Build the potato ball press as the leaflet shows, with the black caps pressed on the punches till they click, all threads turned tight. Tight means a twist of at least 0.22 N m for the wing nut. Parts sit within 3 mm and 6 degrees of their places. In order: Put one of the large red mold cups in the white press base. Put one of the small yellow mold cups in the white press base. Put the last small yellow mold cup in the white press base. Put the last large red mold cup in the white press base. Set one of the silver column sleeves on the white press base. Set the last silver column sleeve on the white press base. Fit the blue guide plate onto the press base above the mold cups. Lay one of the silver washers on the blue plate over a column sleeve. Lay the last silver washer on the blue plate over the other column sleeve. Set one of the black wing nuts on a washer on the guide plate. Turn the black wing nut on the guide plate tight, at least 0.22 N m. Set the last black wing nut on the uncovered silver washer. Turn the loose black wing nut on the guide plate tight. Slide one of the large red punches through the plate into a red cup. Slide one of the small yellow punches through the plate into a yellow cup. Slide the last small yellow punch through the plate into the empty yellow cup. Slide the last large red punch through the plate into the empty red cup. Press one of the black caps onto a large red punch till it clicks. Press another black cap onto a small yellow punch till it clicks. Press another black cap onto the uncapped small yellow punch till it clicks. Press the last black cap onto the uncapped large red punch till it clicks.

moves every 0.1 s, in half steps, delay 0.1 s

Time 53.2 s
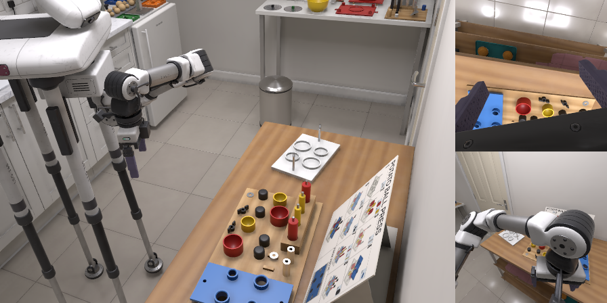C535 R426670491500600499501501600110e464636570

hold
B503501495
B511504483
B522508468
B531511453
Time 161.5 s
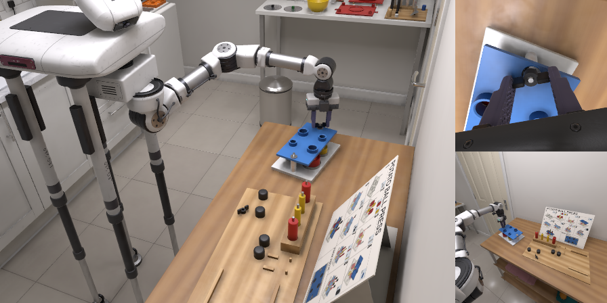C535 R572717599500600500600500500041e486656629

R500500500500508500500
R500500500500548500500
R500500500500592500500
R500500500500612500500
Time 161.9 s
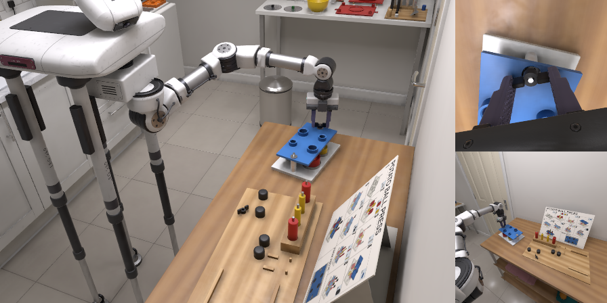C535 R572717599500600500594500466041e486657629

R502500500498616500500
R502500500498618500500
R502500500498618500500
R502500498498618500500
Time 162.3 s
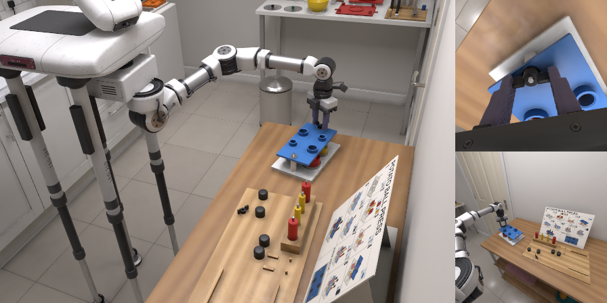C535 R572717599500600500534500406041e486660630

R502500498498616500500
R502500498498616500500
R502500498498614500500
R503500496498598500500
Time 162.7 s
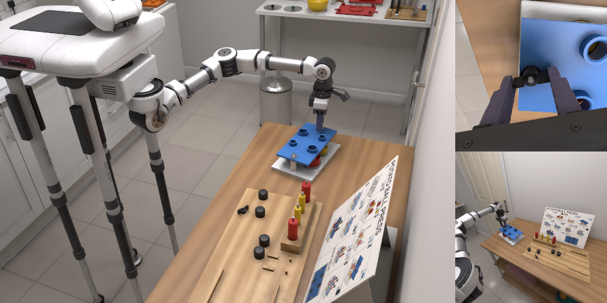C535 R572717599500600501451501413041e486662631

R503500496498578500500
R503500496498568500500
R503500496498568500500
R503500496498568502500
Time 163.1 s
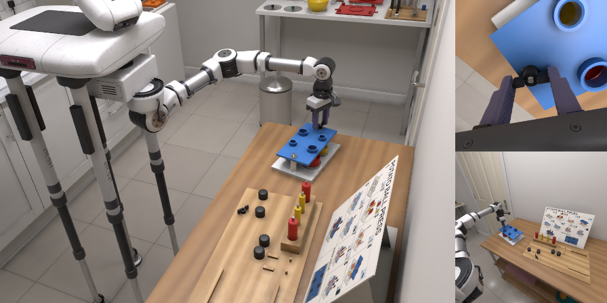C535 R572717599501600501413501451041e487663631

R503500496498566502500
R501500496498566502500
R501500496498568502500
R501500496498568502500
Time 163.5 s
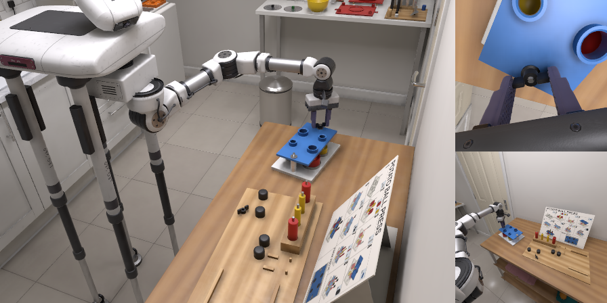C535 R572717599501600501400501499041e487664631

R501500496500564502500
R501500496500550502500
R500500500500482500500
hold
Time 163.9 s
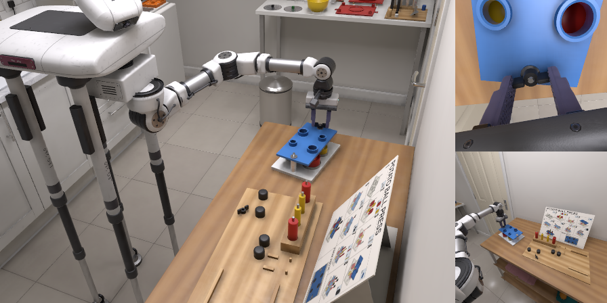C535 R572717599501600500402501521041e487665631

hold
hold
hold
R500500500500504500500
R500500500500510500500
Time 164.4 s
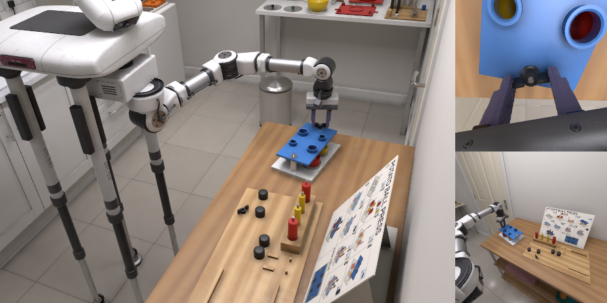C535 R572717599501600501401501515041e487665631

hold
hold
R500500500500504500512
hold
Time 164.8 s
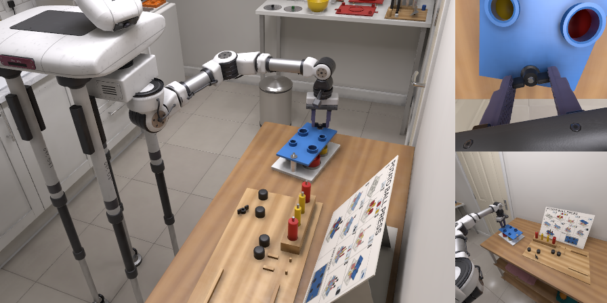C535 R572717599501600500402501519041e487665631

hold
hold
hold
R500500500500500500500
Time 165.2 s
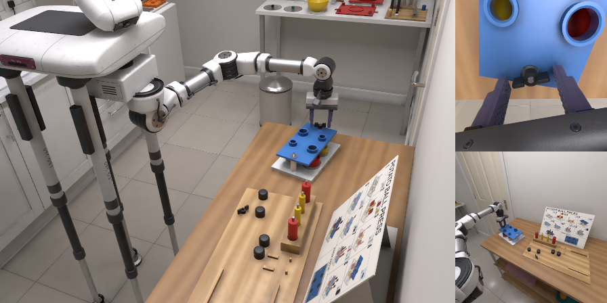C535 R572717599501600500402501520053e487665631

R500496500
R500480498
R495464493500498500500
R474452468500492500503
R450450443500486500500
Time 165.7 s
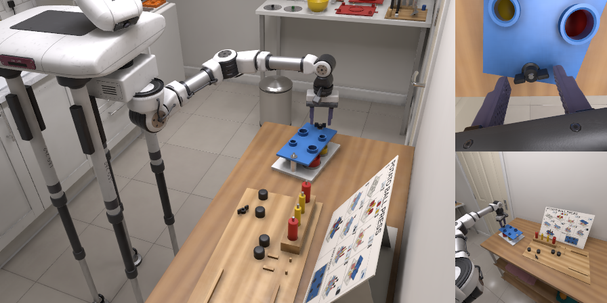C535 R571712598501600500402501518053e486661631

R433466419500480500500
R423486409500478500500
R420502402500476500500
R418508402500476502500
